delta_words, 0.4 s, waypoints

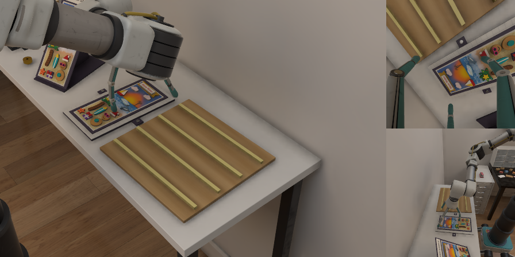R -138 880 1202, 17 97 14, -92 11 36, 175, tips 0 -96 200, 82 48 200, -83 48 200. Base. Camera 925, 0 65 76, 100 0 0

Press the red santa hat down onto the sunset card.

R up 10 away 15 tipaway 0i502501500m500500500 B501500500
